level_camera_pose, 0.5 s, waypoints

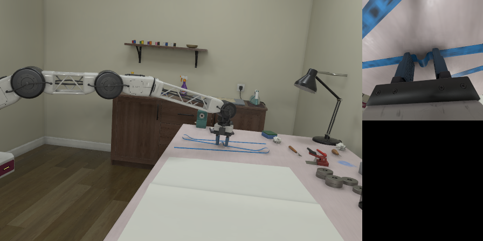R 261 452 1705, 0 100 0, 94 0 -33, 39. Camera 1245, 2 20 98, 100 -8 0
R565613676500600500594500467039

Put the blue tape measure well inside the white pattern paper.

R564614676500600499594500467019
